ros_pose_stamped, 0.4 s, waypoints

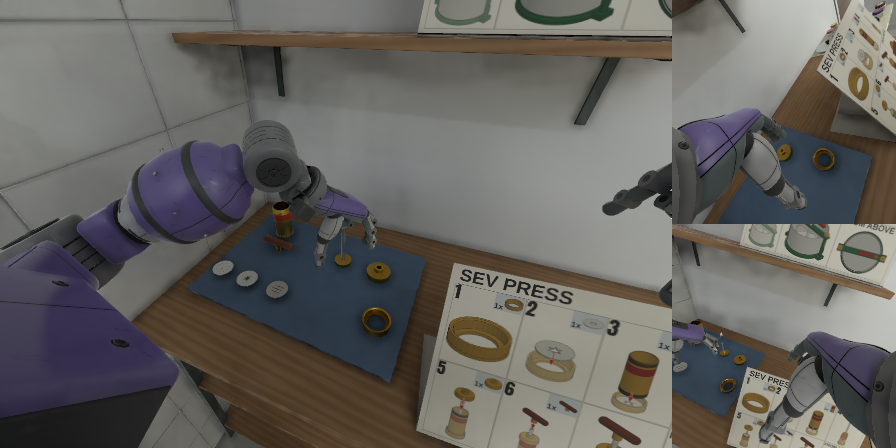R 396 -74 424, -6 33 -94, 98 18 0, 72, tips 15 -12 123, 15 106 124, 6 44 75, -10 40 66. L 430 231 240, 0 0 -100, -89 45 0, 88, tips 15 4 124, 24 -98 126, 7 -99 125, -10 -40 66. Base. Camera 110 48 571, 68 43 -59, 54 -84 0
right_pose: {position: {x: 0.3955, y: -0.0737, z: 0.4244}, orientation: {x: -0.633, y: -0.755, z: -0.110, w: 0.132}}
right_gripper: {position: 0.0720}
right_thumb: {thumb_x: 0.0152, thumb_y: -0.0123, thumb_z: 0.1230}
right_index: {index_x: 0.0154, index_y: 0.1056, index_z: 0.1238}
right_middle: {middle_x: 0.0060, middle_y: 0.0437, middle_z: 0.0747}
right_ring: {ring_x: -0.0100, ring_y: 0.0402, ring_z: 0.0662}
left_pose: {position: {x: 0.4299, y: 0.2311, z: 0.2401}, orientation: {x: 0.526, y: -0.851, z: 0.003, w: 0.000}}
left_gripper: {position: 0.0878}
left_thumb: {thumb_x: 0.0151, thumb_y: 0.0045, thumb_z: 0.1243}
left_index: {index_x: 0.0236, index_y: -0.0981, index_z: 0.1257}
left_middle: {middle_x: 0.0067, middle_y: -0.0985, middle_z: 0.1255}
left_ring: {ring_x: -0.0101, ring_y: -0.0403, ring_z: 0.0659}
base: {forward: 0.0000, left: 0.0000, turn_left: 0.000}

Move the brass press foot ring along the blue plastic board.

right_pose: {position: {x: 0.3951, y: -0.0744, z: 0.4251}, orientation: {x: -0.633, y: -0.755, z: -0.111, w: 0.132}}
right_gripper: {position: 0.0718}
right_thumb: {thumb_x: 0.0149, thumb_y: -0.0120, thumb_z: 0.1231}
right_index: {index_x: 0.0153, index_y: 0.1057, index_z: 0.1239}
right_middle: {middle_x: 0.0059, middle_y: 0.0433, middle_z: 0.0751}
right_ring: {ring_x: -0.0101, ring_y: 0.0400, ring_z: 0.0663}
left_pose: {position: {x: 0.4293, y: 0.2302, z: 0.2407}, orientation: {x: 0.531, y: -0.848, z: 0.000, w: -0.001}}
left_gripper: {position: 0.0874}
left_thumb: {thumb_x: 0.0152, thumb_y: 0.0047, thumb_z: 0.1246}
left_index: {index_x: 0.0232, index_y: -0.0975, index_z: 0.1258}
left_middle: {middle_x: 0.0058, middle_y: -0.0985, middle_z: 0.1258}
left_ring: {ring_x: -0.0101, ring_y: -0.0403, ring_z: 0.0653}
base: {forward: 0.0409, left: 0.0398, turn_left: -0.046}
